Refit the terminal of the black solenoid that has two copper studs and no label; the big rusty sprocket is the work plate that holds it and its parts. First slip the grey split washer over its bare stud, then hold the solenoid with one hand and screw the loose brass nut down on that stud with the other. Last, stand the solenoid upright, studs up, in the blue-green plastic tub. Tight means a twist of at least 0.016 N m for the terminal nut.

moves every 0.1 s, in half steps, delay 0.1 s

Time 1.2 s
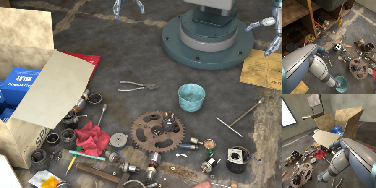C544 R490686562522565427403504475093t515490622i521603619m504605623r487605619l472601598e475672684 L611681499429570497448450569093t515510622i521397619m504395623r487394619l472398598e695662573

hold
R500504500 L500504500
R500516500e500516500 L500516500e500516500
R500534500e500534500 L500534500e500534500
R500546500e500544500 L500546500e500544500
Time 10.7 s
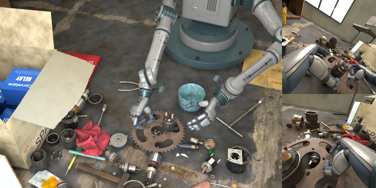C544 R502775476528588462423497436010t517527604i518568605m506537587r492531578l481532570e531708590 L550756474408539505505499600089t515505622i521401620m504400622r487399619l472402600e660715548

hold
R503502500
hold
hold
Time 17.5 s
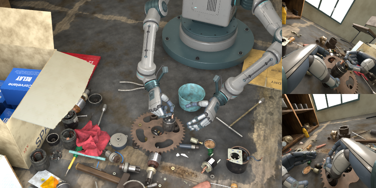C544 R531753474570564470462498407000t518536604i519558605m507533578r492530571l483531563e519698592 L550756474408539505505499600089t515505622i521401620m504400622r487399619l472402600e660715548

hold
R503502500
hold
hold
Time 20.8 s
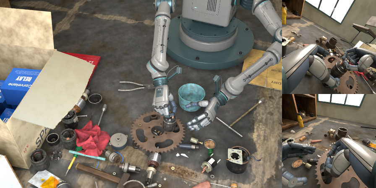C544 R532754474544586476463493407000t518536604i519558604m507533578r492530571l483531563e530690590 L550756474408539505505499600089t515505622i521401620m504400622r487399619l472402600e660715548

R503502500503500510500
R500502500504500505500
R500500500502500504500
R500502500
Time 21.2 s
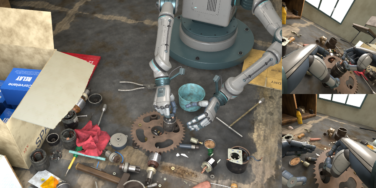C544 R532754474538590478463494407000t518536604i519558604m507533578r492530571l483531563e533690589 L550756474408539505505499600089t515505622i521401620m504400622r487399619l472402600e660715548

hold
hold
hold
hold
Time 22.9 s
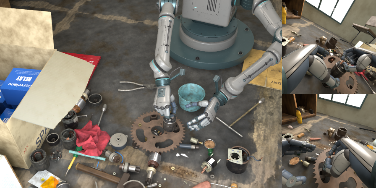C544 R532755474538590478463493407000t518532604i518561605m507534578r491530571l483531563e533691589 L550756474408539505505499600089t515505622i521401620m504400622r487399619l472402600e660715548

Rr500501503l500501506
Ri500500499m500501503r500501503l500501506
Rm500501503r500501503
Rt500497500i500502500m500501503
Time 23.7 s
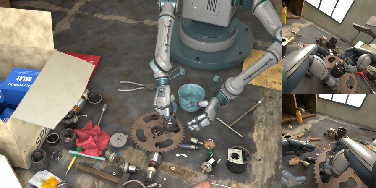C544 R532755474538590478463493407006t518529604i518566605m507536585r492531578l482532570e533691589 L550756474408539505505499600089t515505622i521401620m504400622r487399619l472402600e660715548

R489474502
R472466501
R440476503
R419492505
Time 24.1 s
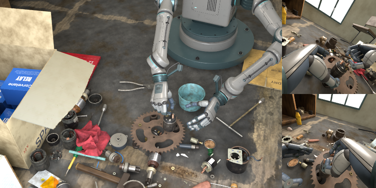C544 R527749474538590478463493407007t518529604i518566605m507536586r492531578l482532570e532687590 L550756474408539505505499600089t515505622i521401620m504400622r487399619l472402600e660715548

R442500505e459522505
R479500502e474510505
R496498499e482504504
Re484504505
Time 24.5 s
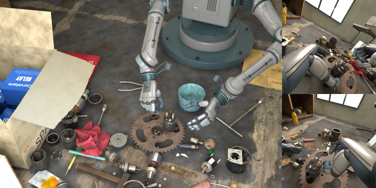C544 R518749475538590479464494407007t518529604i518566605m507536586r492531579l482532570e524691591 L550756474408539505505499600089t515505622i521401620m504400622r487399619l472402600e660715548

Re486504505
R500500500e484506505
R498498499e484510505
Re485510507
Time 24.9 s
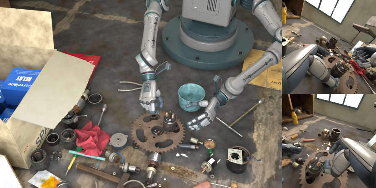C544 R518749475538590479464494407007t518529604i518566605m507536586r492531579l482532570e521692592 L550756474408539505505499600089t515505622i521401620m504400622r487399619l472402600e660715548

R497500500e485510507
Re485510507
Re489510505
R497498500e486514505
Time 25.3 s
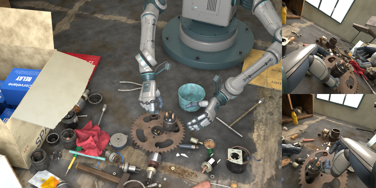C544 R518749475538590479464494407007t518529604i518566605m507536586r492531579l482532570e518694593 L550756474408539505505499600089t515505622i521401620m504400622r487399619l472402600e660715548

R497502500502502501500e488516506
R497500500e488516503
R496502502t499498500i499502500e486514505
R480506503498506499500e482508507
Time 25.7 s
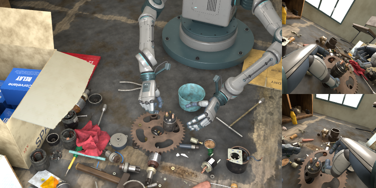C544 R518749475538590479463494407007t518529604i518566605m507536586r492531579l482532570e515697594 L550756474408539505505499600089t515505622i521401620m504400622r487399619l472402600e660715548

R468510504498514499500
R472512504498516499500t500499500i500501500
R482510504498516499500
R489510505501514498500
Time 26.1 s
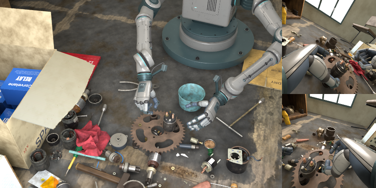C544 R512751476536589474454493411010t517527604i517568605m507536586r492531579l482532570e511697596 L550756474408539505505499600089t515505622i521401620m504400622r487399619l472402600e660715548

R490510503501514498500
R493510502498516499500
R495512504498516499500
R495512504500514497500
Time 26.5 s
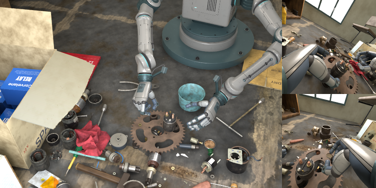C544 R510753477534589470444493417010t517527604i518568605m507536586r492531579l482532570e510694596 L550756474408539505505499600089t515505622i521401620m504400622r487399619l472402600e660715548

R495514504501514498500
R496512502501516498500
R495510504498516499500
R495512504498514499500
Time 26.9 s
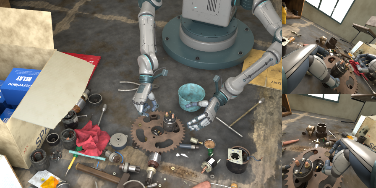C544 R509756477532588466435494425010t517527604i518568605m507536586r492531579l482532570e512691596 L550756474408539505505499600089t515505622i521401620m504400622r487399619l472402600e660715548

R495512504501514498500
R495512504501516498500
R496512502498516499500e512496497
R493514502500514497500e511500495
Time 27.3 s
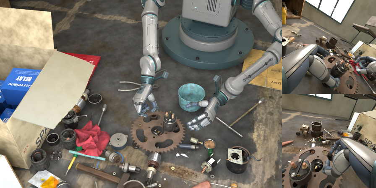C544 R507758478529588461426494433010t517527604i518568605m507536586r492531579l482532570e515688595 L550756474408539505505499600089t515505622i521401620m504400622r487399619l472402600e660715548

R495514504500514497500e516496495
R495510504498516499500
R495512504500516500500
R493510502501516498500
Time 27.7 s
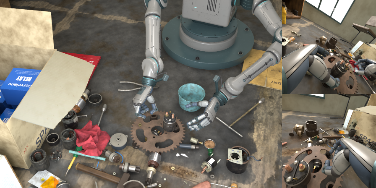C544 R505761478525587457419495442010t517527604i518568605m507536586r492531579l482532570e519688594 L550756475408539505505499600089t515505622i521401620m504400622r487399619l472402600e660715548

R493512502501516498500
R495514504500514497500
R495514504500514497500
R492512504500516500500
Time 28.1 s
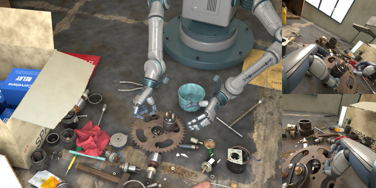C544 R504763479522586454413496451010t517527604i518568605m507536586r492531579l482532570e522688592 L550756474408539505505499600089t515505622i521401620m504400622r487399619l472402600e660715548

R495512504500516500500
R496510502498514499500
R493512502500514497500
R493512502501514498500
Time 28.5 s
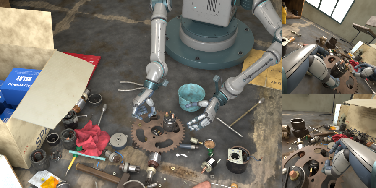C544 R502765479517586451408497462010t517527604i518568605m507536586r492531579l482532570e525690591 L550756474408539505505499600089t515505622i521401620m504400622r487399619l472402600e660715548

R495510504500514500500
hold
R500502500
hold
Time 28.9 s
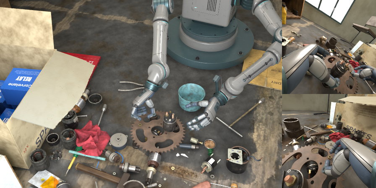C544 R501767480514585450405497469010t517527604i518568605m507536586r492531579l482532570e527692590 L550756474408539505505499600089t515505622i521401620m504400622r487399619l472402600e660715548

hold
hold
R500502500500500497500
hold
hold
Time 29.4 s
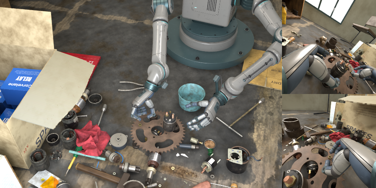C544 R501767480515585450405498469010t517527604i518568605m507536586r492531579l482532570e527692590 L550756474408539505505499600089t515505622i521401620m504400622r487399619l472402600e660715548

R500500500
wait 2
R498500499
R496502499500502500500
R493502500
R493502500501502498500
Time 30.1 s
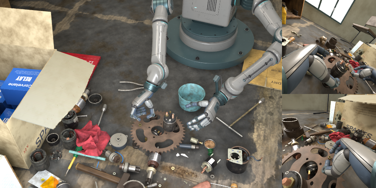C544 R500768480514585450405498469010t517527604i518568605m507536586r492531579l482532570e527693591 L550756474408539505505499600089t515505622i521401620m504400622r487399619l472402600e660715548

R493504500
R493506500
R491508498
R491508498503502500500
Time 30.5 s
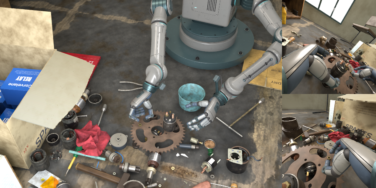C544 R499768480515585450405499470010t517527604i518568605m507536586r492531579l482532570e526695591 L550756474408539505505499600089t515505622i521401620m504400622r487399619l472402600e660715548

R493508500
R493508500
R493510500
R491508498500502500500
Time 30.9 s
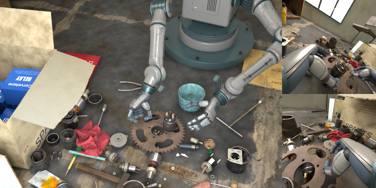C544 R497770479514586451404499471010t517527604i518568605m507536586r492531579l482532570e525698591 L550756474408539505505499600089t515505622i521401620m504400622r487399619l472402600e660715548

R494508498
R494510498
R494510498503500500500
R496510499
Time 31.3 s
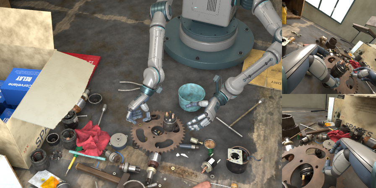C544 R496772479514586451404500471010t517527604i518568605m507536586r492531579l482532570e525702591 L550756474408539505505499600089t515505622i521401620m504400622r487399619l472402600e660715548

R500506500
R500504500
R500504500
R500506500
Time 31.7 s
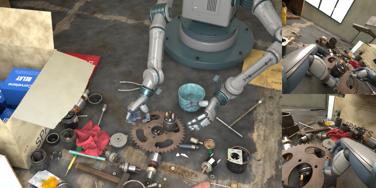C544 R496774479514587452404500471010t517527604i518568605m507536586r492531579l482532570e525705591 L550756474408539505505499600089t515505622i521401620m504400622r487399619l472402600e660715548

R500506500
R499506502
R500504500
R500504500
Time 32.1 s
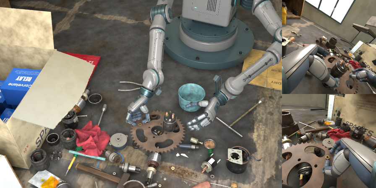C544 R496775479514587452404500471010t517527604i518568605m507536586r492531579l482532570e525706591 L550756474408539505505499600089t515505622i521401620m504400622r487399619l472402600e660715548

R500506500
R500508500
R502500501
hold
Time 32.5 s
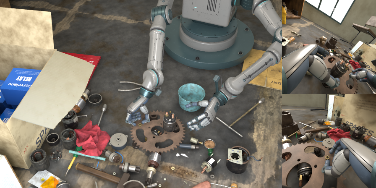C544 R496775479514587452404500471009t517527604i518567605m507536586r492531579l482532570e526707591 L550756474408539505505499600089t515505622i521401620m504400622r487399619l472402600e660715548

R500500500
hold
hold
hold
R502500497i499501501
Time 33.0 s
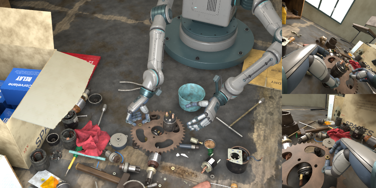C544 R496775479514587452404500471010t517527604i518568605m507536586r492531579l482532570e526706591 L550756474408539505505499600089t515505622i521401620m504400622r487399619l472402600e660715548

R505500494t500505500i500496500
hold
Ri501495499
Rt500502500i501495499
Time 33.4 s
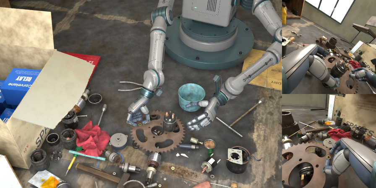C544 R496775478514587452404500471005t517530604i518565605m507536586r492531579l482532570e527709591 L550756474408539505505499600089t515505622i521401620m504400622r487399619l472402600e660715548

Ri501495499
Rt500502500i500495499
Rt500503500i500495499
Rt500504500i501495499
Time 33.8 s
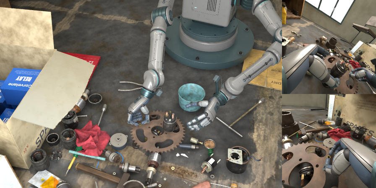C544 R496775478514587452404500471000t517533604i519559604m507536586r492531579l482532570e527709591 L550756474408539505505499600089t515505622i521401620m504400622r487399619l472402600e660715548

Rt500501500i500499500
Rt500501498i500499499m500499499r500499498l501500499
Rt500502497i500498498m500498496r500499496l501499496
Rt501504498i501496498
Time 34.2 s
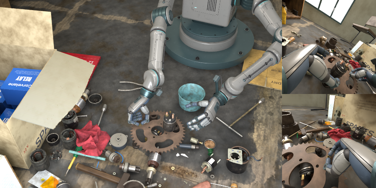C544 R496775478514587452404500471000t517534604i519557603m507536586r492531578l482532570e527709591 L550756474408539505505499600089t515505622i521401620m504400622r487399619l472402600e660715548

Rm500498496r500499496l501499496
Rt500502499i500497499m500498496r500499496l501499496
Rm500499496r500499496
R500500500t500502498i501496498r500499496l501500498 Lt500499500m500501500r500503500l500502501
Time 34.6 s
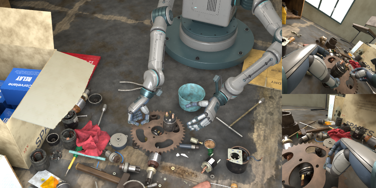C544 R496775478514587452404500471000t518536604i519557604m507534581r492530574l483531565e527709591 L550756474408539505505499600089t515505622i521401620m504400622r487399619l472402600e660715548

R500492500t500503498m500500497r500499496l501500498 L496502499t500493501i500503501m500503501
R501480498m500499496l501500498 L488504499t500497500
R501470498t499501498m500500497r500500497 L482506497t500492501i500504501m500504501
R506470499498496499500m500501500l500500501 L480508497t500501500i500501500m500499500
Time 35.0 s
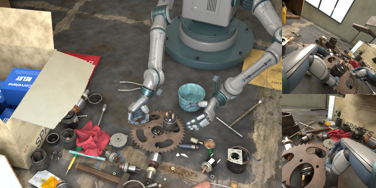C544 R497773478514587452404500471000t518536604i520557604m507533577r492529570l483531561e526706591 L549757474408539505505499600083t515501622i521403621m504402623r488402619l472403601e659716548

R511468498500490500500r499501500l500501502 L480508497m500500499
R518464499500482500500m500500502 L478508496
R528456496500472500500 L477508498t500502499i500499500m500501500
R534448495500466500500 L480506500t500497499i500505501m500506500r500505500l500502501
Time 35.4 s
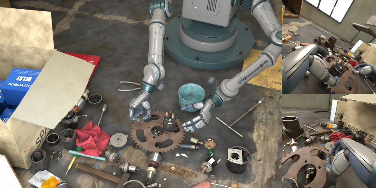C544 R499766478518586453406500465000t518536604i520557604m507534577r492530570l483531562e524696591 L544758474408539505505499600082t515501623i521404621m504403623r488402619l472403601e655717547

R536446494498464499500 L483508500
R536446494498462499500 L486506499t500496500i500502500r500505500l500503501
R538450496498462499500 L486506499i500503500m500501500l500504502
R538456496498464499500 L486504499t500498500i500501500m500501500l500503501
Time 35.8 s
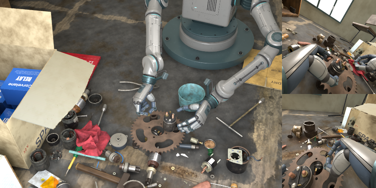C544 R507755477530587460419500441000t518536604i520557604m507533578r491530570l483531562e519687594 L540760474408539505505499600075t515498622i521408622m504408623r488407619l472406602e651719547

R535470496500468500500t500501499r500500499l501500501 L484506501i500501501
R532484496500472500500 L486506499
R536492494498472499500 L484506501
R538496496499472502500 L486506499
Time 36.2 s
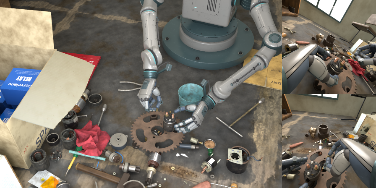C544 R516748476539587468436500423000t518535604i520557604m507533578r492530570l483531562e514687596 L537761474408539505505499600072t515496622i521409622m504409623r488408619l472408603e648720547

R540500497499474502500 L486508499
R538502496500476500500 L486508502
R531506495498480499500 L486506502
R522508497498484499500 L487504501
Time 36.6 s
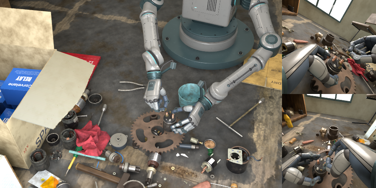C544 R525748476544587476452500412000t518535604i520557604m507533578r492530570l483531562e514693595 L534763474408539505505499600072t515496622i521409622m504409623r488408619l472408603e645722547

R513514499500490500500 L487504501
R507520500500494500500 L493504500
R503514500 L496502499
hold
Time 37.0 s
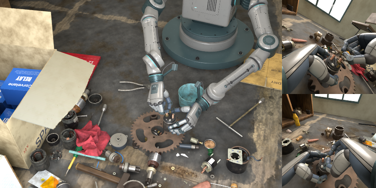C544 R528751475546587480460500408000t518535604i520557604m507533578r492530570l483531562e516697594 L531764474408539505505499600072t515496622i521409622m504409623r488408619l472408603e643722547

hold
Lt500495500i500506500m500506500r500506500l500505502
Lt500489500i500512500m500512500r500512500l500510503
Lt500489500i500513500m500512500r500512500l500511503
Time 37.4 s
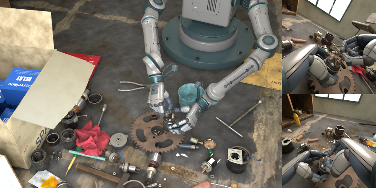C544 R528752475546586480461500408000t518535604i520557604m507533578r492530570l483531562e516698594 L531764474408539505505499600066t515494622i521413623m504412623r488412619l472411604e642723547

Lt500492500i500514500m500512500r500512500l501510502
Lt500506500i500513500m500512500r500512500l501509502
Lt500499500i500503500m500501500r500504500l500504501
Lt501482498i499506499m500500499
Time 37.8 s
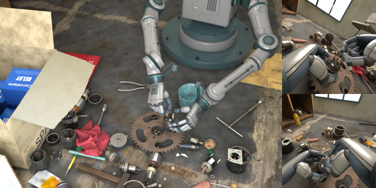C544 R528752475546586480460500408000t518535604i520557604m507533578r492530570l483531562e516698594 L531764473408539505505499600053t515493622i521425623m504425623r488427620l473424607e642723547

Lt503465493i499509498m500501498
L500500500t502466492i499514498m500505498r500503499
Lt502467491i500522497m500513498r500507499l500503500
Li500524496l500505500
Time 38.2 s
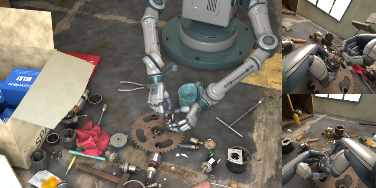C544 R528751475546586480460500408000t518535604i520557604m507533578r492530570l483531562e516698594 L531764474408539505505500600050t515486622i521421623m504421623r487424620l472424608e642723547

L500500500500500500500t502468490
Lt502467490i499522496
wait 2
R503500500501500498500 L501500498500500500500
R506502499
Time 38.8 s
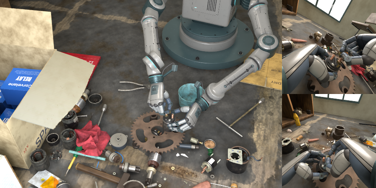C544 R528751475546586480460500408000t518535604i520557604m507533578r492530570l483531562e516698594 L531764474408539505505500600049t515487623i521423623m504423623r487426620l472429607e642723547

R506502499501500498500 L500500500
R505502496501500496500
R507504498501500496500
R507504498501500496500
